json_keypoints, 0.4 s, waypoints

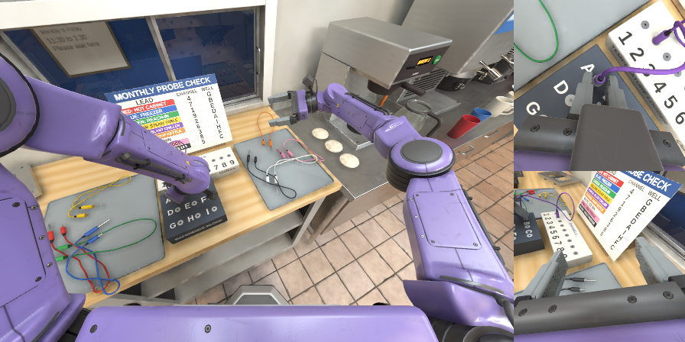R 696 -56 230, 9 96 -28, 95 0 30, 94. L 432 277 84, 21 57 -79, 94 -34 0, 21. Base. Head 0 52. Camera 125 0 595, 62 0 -78, 0 -100 0
{"right": {"points": [685.8, -171.1, 263.7, 641.8, -56.5, 212.9, 750.5, -56.2, 247.2]}, "left": {"points": [406.9, 208.0, 179.0, 450.8, 269.6, 83.7, 412.5, 283.5, 83.7]}, "base": [0.0, 0.0, 0.000], "head": [-0.001, 0.899]}

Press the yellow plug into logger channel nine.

{"right": {"points": [686.0, -171.1, 263.5, 642.0, -56.6, 212.6, 750.8, -56.3, 246.9]}, "left": {"points": [403.0, 195.3, 195.8, 446.8, 257.0, 100.5, 408.6, 270.9, 100.6]}, "head": [-0.001, 0.897]}
